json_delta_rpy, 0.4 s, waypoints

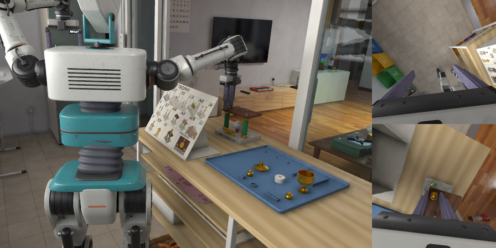R 440 -588 155, 0 0 -100, 65 -76 0, 34. L 476 223 382, 0 0 -100, 0 -100 0, 128. Base. Camera -1091 -178 567, 94 -12 -32, -11 -99 5

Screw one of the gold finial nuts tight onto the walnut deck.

{"right": {"position": {"x": -0.3, "y": 0.7, "z": 1.1}, "rotation": {"roll": -0.1, "pitch": -0.1, "yaw": 50.0}}, "left": {"position": {"x": -0.1, "y": -0.1, "z": 0.3}}}
